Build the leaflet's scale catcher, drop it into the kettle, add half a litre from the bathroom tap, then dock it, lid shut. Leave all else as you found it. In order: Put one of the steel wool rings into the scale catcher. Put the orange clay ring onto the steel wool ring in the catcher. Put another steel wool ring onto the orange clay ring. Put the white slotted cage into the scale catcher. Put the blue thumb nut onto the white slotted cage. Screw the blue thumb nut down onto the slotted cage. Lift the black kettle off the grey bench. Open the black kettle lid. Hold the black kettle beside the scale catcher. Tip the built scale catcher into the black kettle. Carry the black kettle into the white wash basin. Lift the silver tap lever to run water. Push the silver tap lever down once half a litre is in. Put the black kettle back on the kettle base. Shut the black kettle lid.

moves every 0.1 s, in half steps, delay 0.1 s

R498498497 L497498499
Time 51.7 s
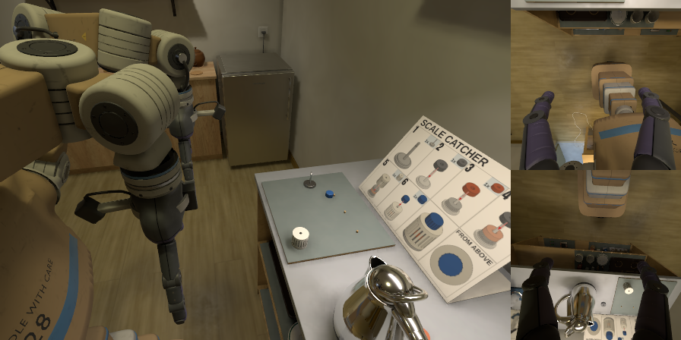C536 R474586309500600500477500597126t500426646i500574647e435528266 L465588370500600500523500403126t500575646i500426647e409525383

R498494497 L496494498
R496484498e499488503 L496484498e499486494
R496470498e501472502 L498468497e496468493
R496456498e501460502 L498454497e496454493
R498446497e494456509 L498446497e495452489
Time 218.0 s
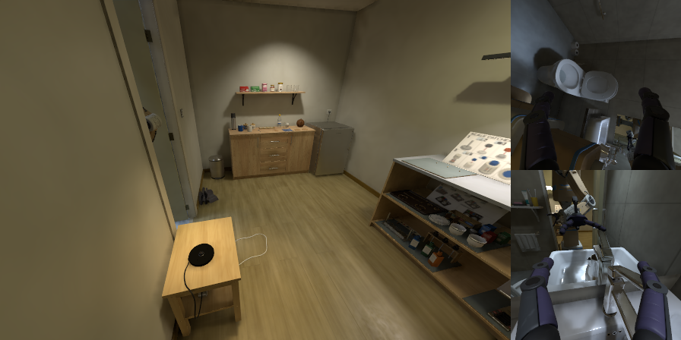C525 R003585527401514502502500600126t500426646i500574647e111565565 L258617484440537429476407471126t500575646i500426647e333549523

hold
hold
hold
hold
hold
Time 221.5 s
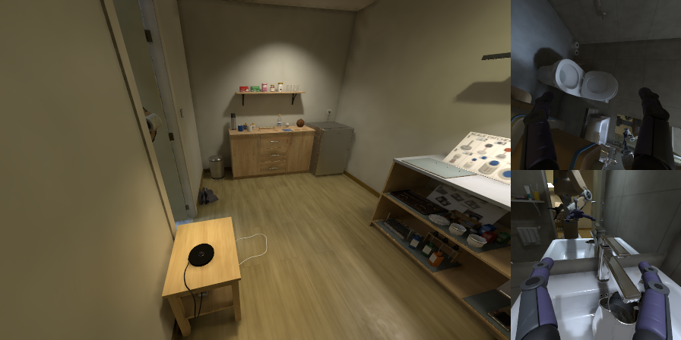C525 R034600534401515501501500600126t500426646i500576646e136566570 L259617484440537429476407471126t500575646i500426647e333549523

R539574542500498484500i500499500
R513592544499498479500
R501600544501498478500
R495602543501498478500
R494598541500498477500
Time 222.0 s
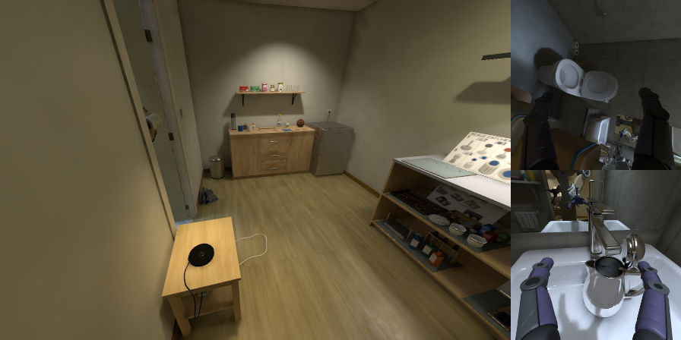C525 R041621544404528499499500600126t500426646i500574646e138565571 L259617484440537429476407471126t500575646i500426647e333549523

R484596540500498477500
R471584536499498479500
R445556521e438510482
R424524509500500493500e431506479
R425506499e441504480
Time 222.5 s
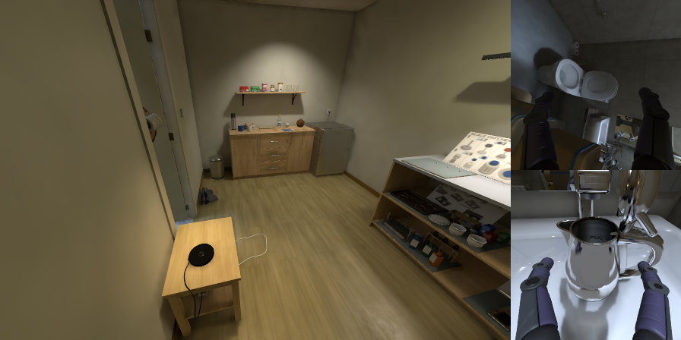C525 R033641552409541497497501600126t500426646i500574646e125568566 L259617484440537429476407471126t500575646i500426647e333549523

R443500499
R471498499
hold
hold
hold
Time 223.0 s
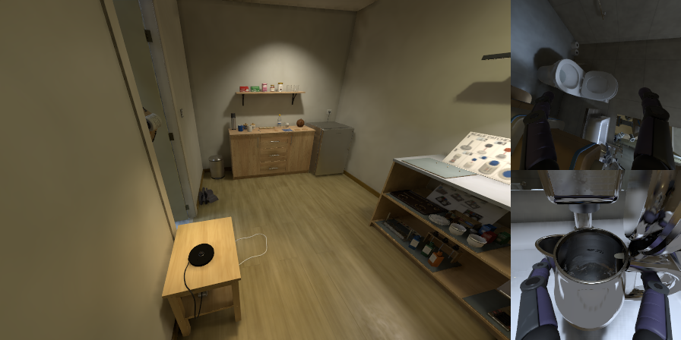C525 R023642552409542498498500600126t500426646i500574646e119568564 L259617484440537429476407471126t500575646i500426647e333549523

hold
hold
hold
hold
hold
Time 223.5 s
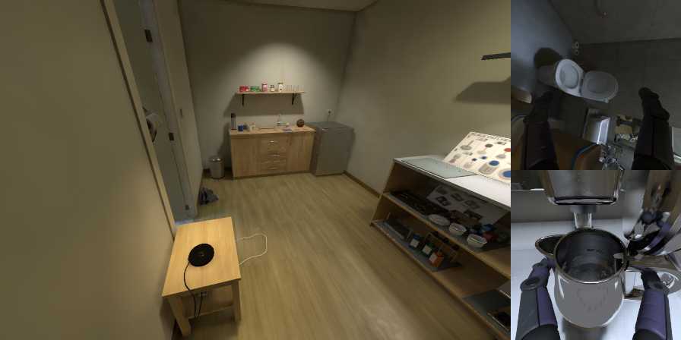C525 R023642552410543498498500600126t500426646i500574646e119568564 L259617484440537429476407471126t500575646i500426647e333549523

hold
hold
hold
hold
hold
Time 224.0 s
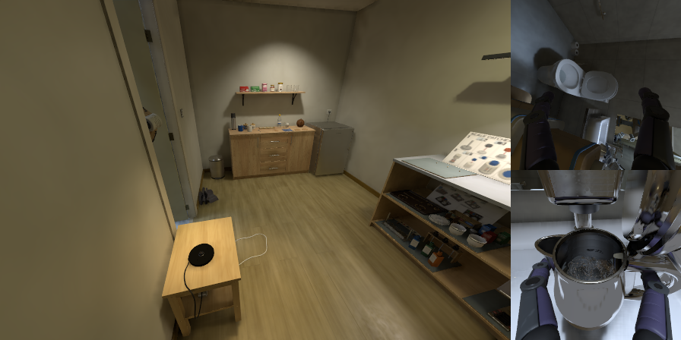C525 R023642552410543498498500600126t500426646i500574646e119568564 L259617484440537429476407471126t500575646i500426647e333549523

hold
hold
hold
hold
hold
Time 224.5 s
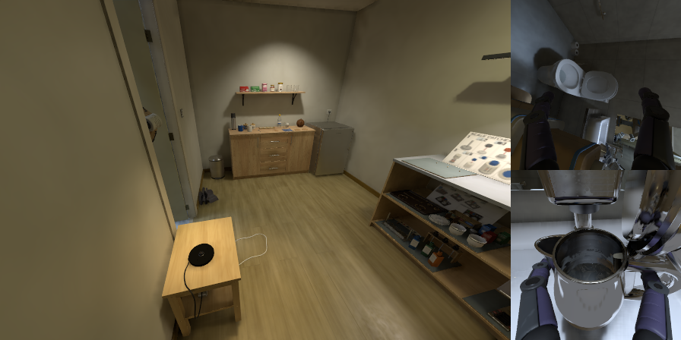C525 R023642552410543498498500600126t500426646i500574646e119568564 L259617484440537429476407471126t500575646i500426647e333549523

hold
hold
hold
hold
hold
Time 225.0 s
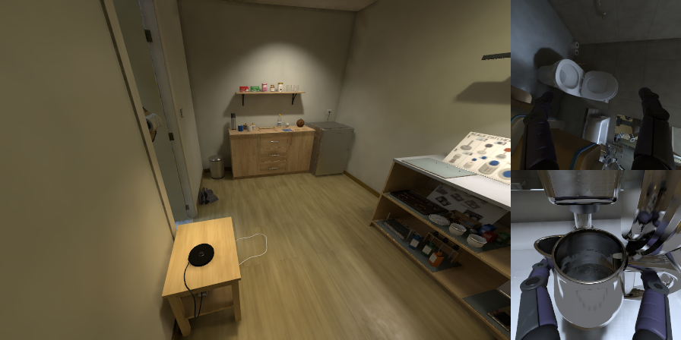C525 R023642552410543498498500600126t500426646i500574646e119568564 L259617484440537429476407471126t500575646i500426647e333549523

hold
hold
hold
hold
hold
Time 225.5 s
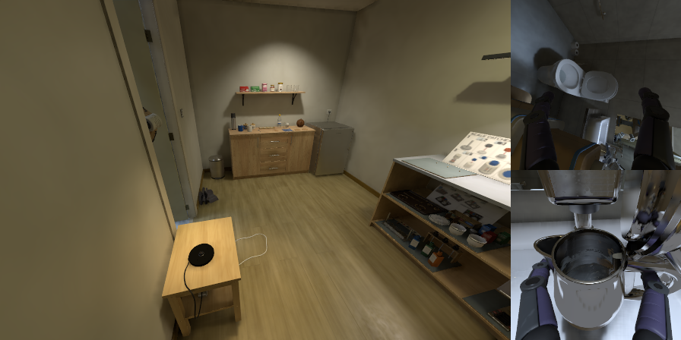C525 R023642552410543498498500600126t500426646i500574646e119568564 L259617484440537429476407471126t500575646i500426647e333549523

hold
hold
hold
hold
hold
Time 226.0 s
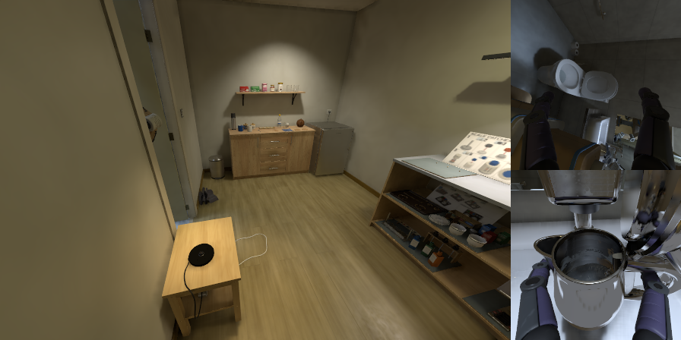C525 R023642552410543498498500600126t500426646i500574646e119568564 L259617484440537429476407471126t500575646i500426647e333549523

hold
hold
hold
hold
hold
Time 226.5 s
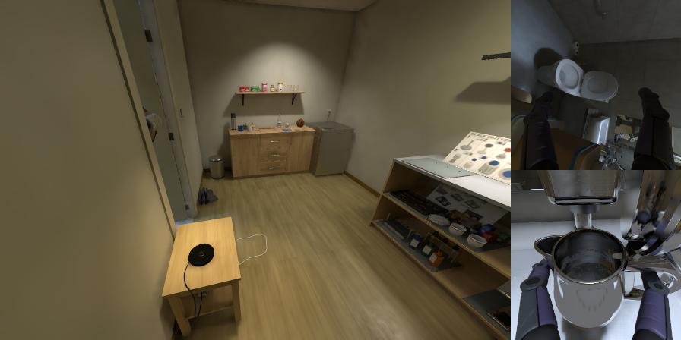C525 R023642552410543498498500600126t500426646i500574646e119568564 L259617484440537429476407471126t500575646i500426647e333549523

hold
hold
hold
hold
hold
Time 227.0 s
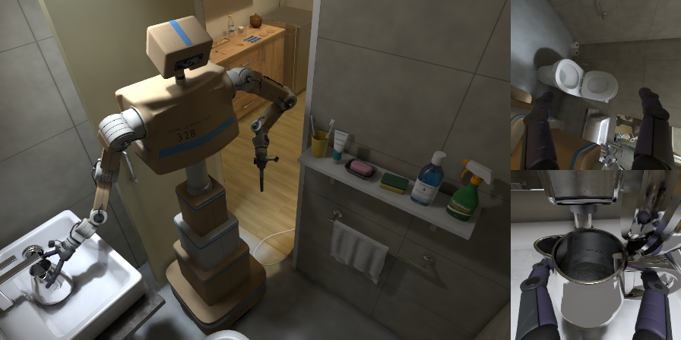C541 R275797432433543439433500574126t500426646i500574646e340724504 L498772534501537407501407463126t500575646i500426647e528704613

hold
hold
hold
hold
hold
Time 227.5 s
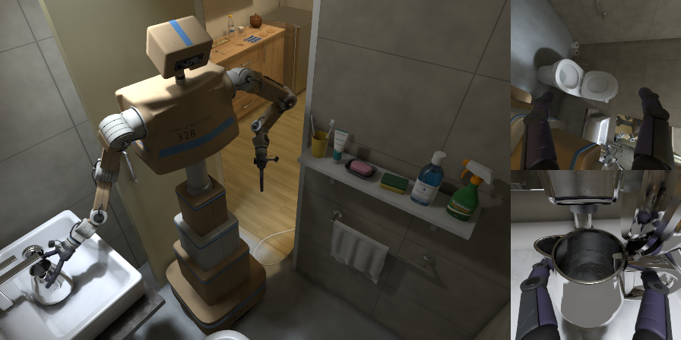C541 R275797432433543439433500574126t500426646i500574646e340724504 L498772534501537407501407463126t500575646i500426647e528704613

hold
hold
hold
hold
hold
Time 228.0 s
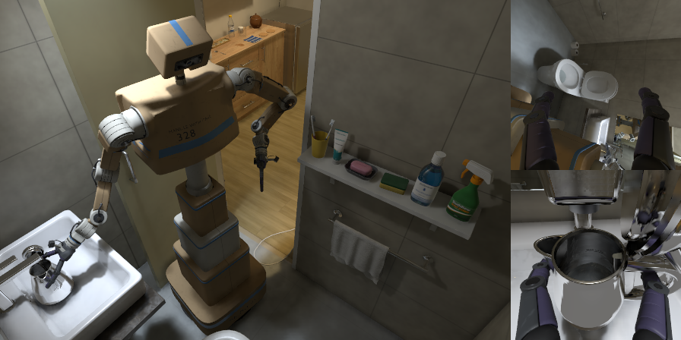C541 R275797432433543439433500574126t500426646i500574646e340724504 L498772534501537407501407463126t500575646i500426647e528704613

hold
hold
hold
hold
hold
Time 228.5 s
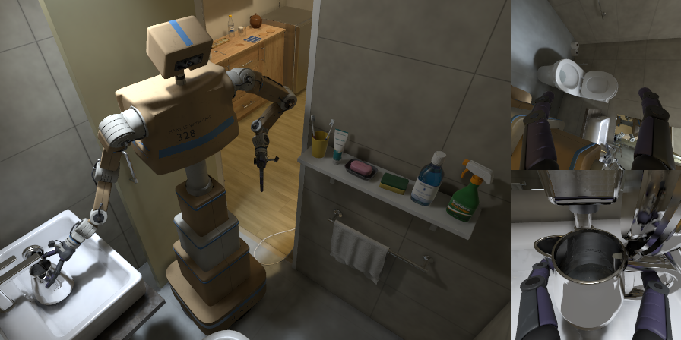C541 R275797432433543439433500574126t500426646i500574646e340724504 L498772534501537407501407463126t500575646i500426647e528704613

hold
hold
hold
hold
hold
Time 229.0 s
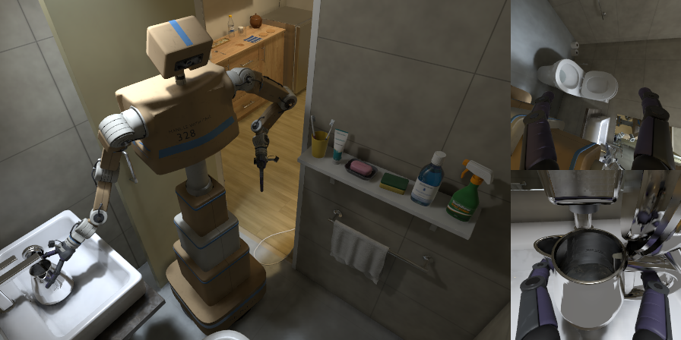C541 R275797432433543439433500574126t500426646i500574646e340724504 L498772534501537407501407463126t500575646i500426647e528704613

hold
hold
hold
hold
hold
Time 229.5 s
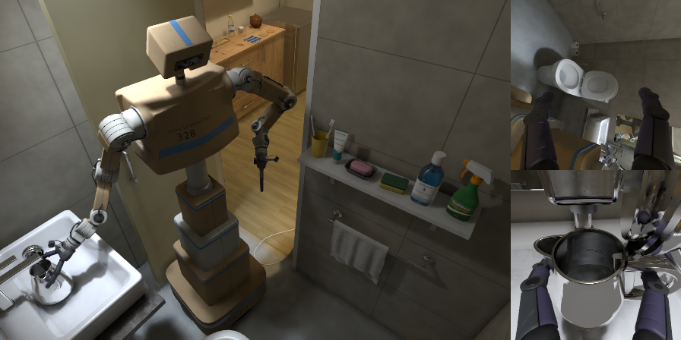C541 R275797432433543439433500574126t500426646i500574646e340724504 L498772534501537407501407463126t500575646i500426647e528704613

hold
hold
hold
hold
hold
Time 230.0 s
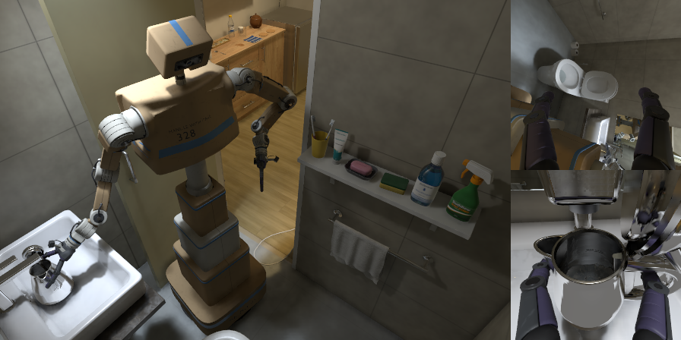C541 R275797432433543439433500574126t500426646i500574646e340724504 L498772534501537407501407463126t500575646i500426647e528704613

hold
hold
hold
hold
hold
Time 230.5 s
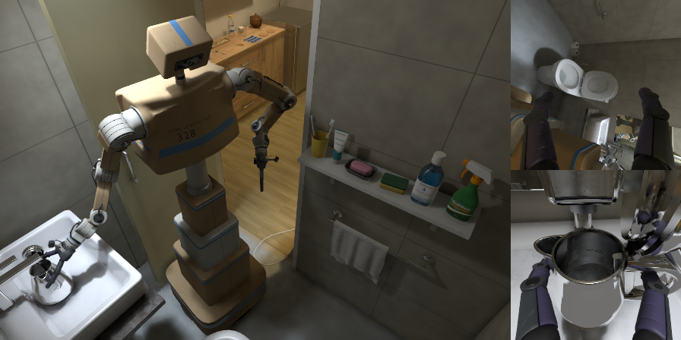C541 R275797432433543439433500574126t500426646i500574646e340724504 L498772534501537407501407463126t500575646i500426647e528704613

hold
hold
hold
hold
hold
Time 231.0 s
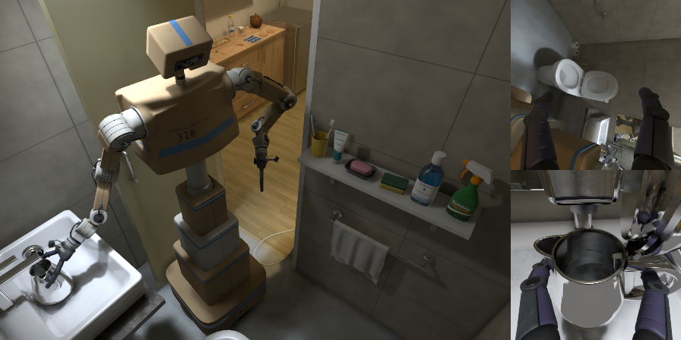C541 R275797432433543439433500574126t500426646i500574646e340724504 L498772534501537407501407463126t500575646i500426647e528704613

hold
hold
hold
hold
hold
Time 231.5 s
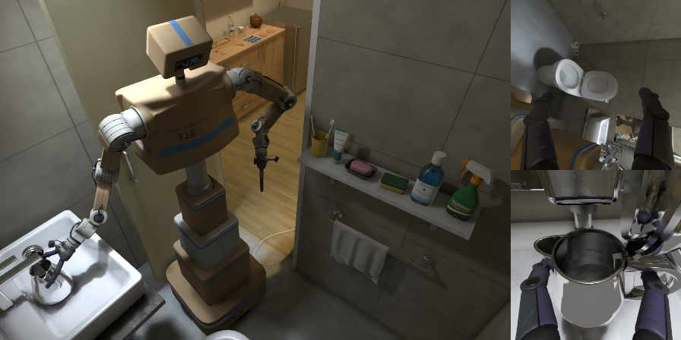C541 R275797432433543439433500574126t500426646i500574646e340724504 L498772534501537407501407463126t500575646i500426647e528704613

hold
hold
hold
hold
hold
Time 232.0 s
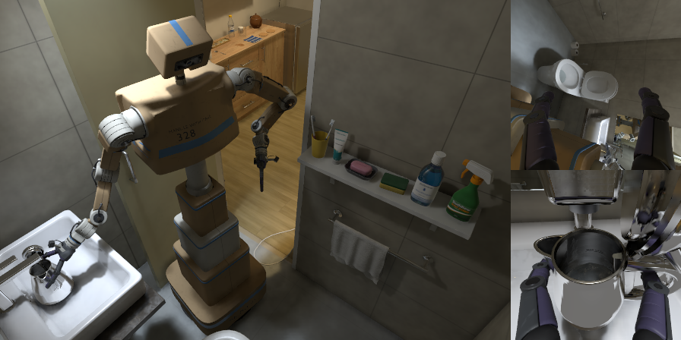C541 R275797432433543439433500574126t500426646i500574646e340724504 L498772534501537407501407463126t500575646i500426647e528704613

hold
hold
hold
hold
hold
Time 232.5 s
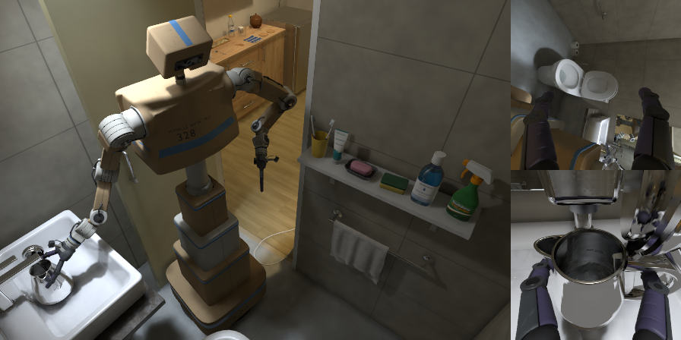C541 R275797432433543439433500574126t500426646i500574646e340724504 L498772534501537407501407463126t500575646i500426647e528704613

hold
hold
hold
hold
hold
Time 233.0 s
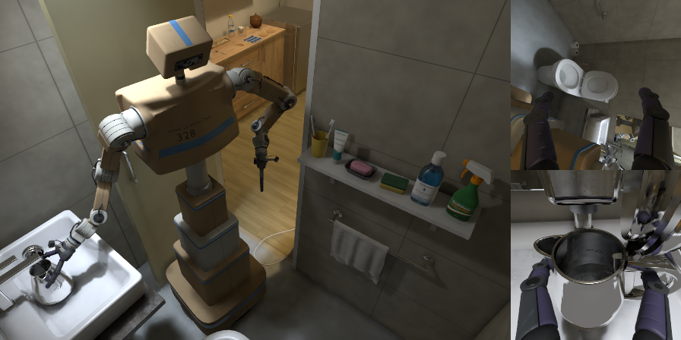C541 R275797432433543439433500574126t500426646i500574646e340724504 L498772534501537407501407463126t500575646i500426647e528704613

hold
hold
hold
hold
hold
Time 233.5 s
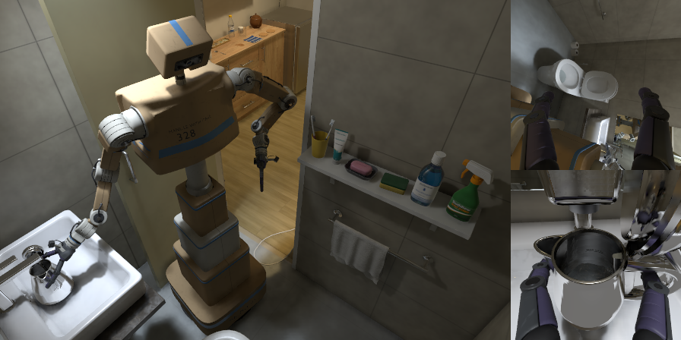C541 R275797432433543439433500574126t500426646i500574646e340724504 L498772534501537407501407463126t500575646i500426647e528704613

hold
hold
hold
hold
hold
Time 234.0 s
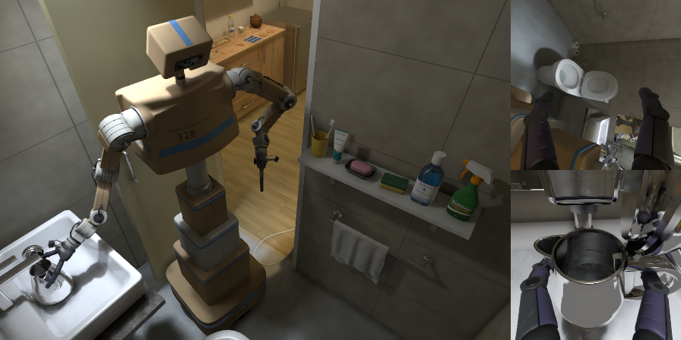C541 R275797432433543439433500574126t500426646i500574646e340724504 L498772534501537407501407463126t500575646i500426647e528704613

hold
hold
hold
hold
hold
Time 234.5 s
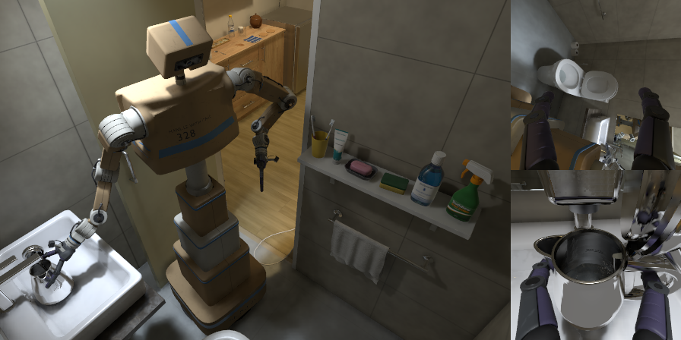C541 R275797432433543439433500574126t500426646i500574646e340724504 L498772534501537407501407463126t500575646i500426647e528704613

hold
hold
hold
hold
hold
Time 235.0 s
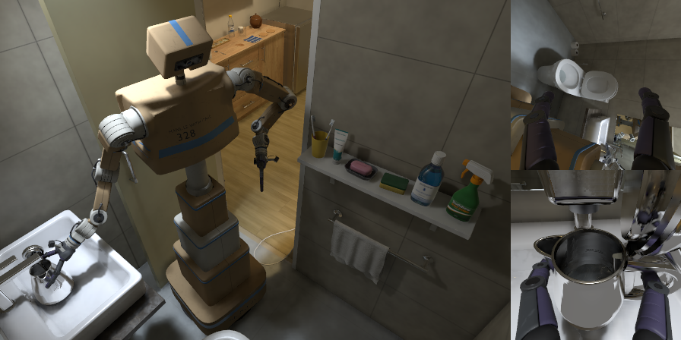C541 R275797432433543439433500574126t500426646i500574646e340724504 L498772534501537407501407463126t500575646i500426647e528704613

hold
hold
hold
hold
hold
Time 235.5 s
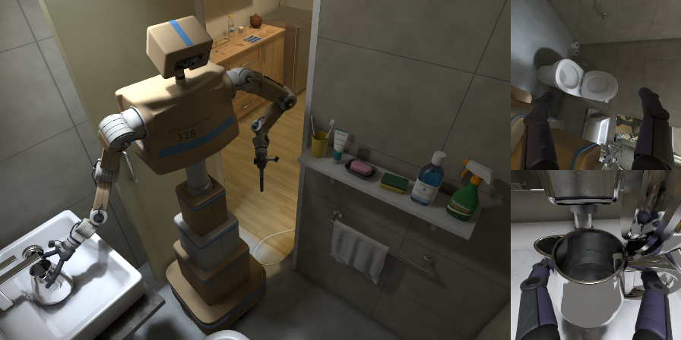C541 R275797432433543439433500574126t500426646i500574646e340724504 L498772534501537407501407463126t500575646i500426647e528704613

hold
hold
hold
hold
hold
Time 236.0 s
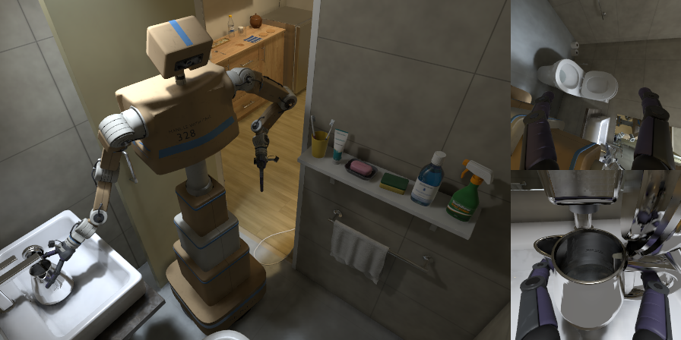C541 R275797432433543439433500574126t500426646i500574646e340724504 L498772534501537407501407463126t500575646i500426647e528704613

hold
hold
hold
hold
hold
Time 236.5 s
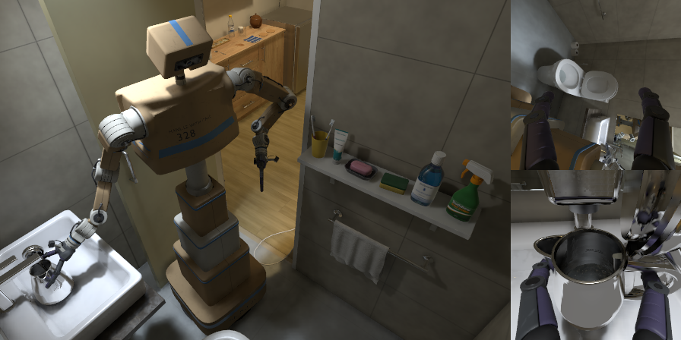C541 R275797432433543439433500574126t500426646i500574646e340724504 L498772534501537407501407463126t500575646i500426647e528704613

hold
hold
hold
hold
hold
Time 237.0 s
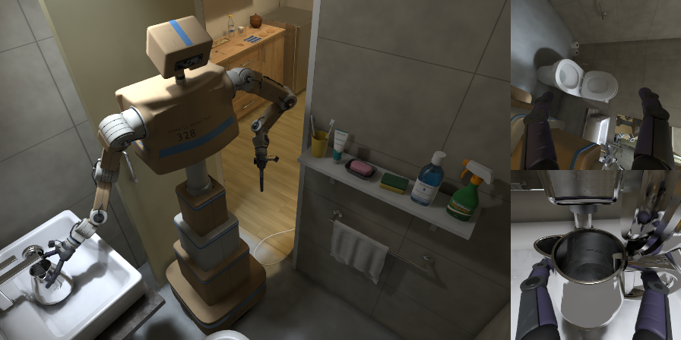C541 R275797432433543439433500574126t500426646i500574646e340724504 L498772534501537407501407463126t500575646i500426647e528704613

hold
hold
hold
hold
hold
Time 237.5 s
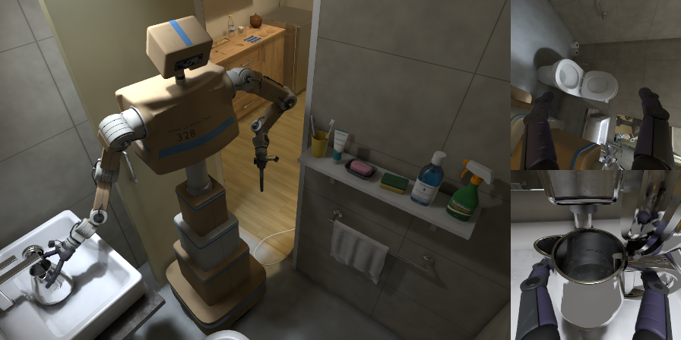C541 R275797432433543439433500574126t500426646i500574646e340724504 L498772534501537407501407463126t500575646i500426647e528704613

hold
hold
hold
hold
hold
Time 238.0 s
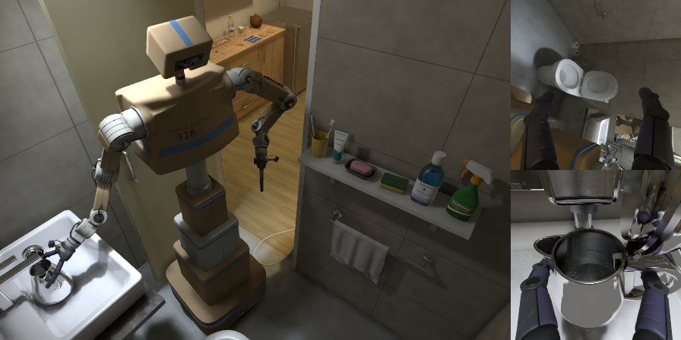C541 R275797432433543439433500574126t500426646i500574646e340724504 L498772534501537407501407463126t500575646i500426647e528704613

hold
hold
hold
hold
hold
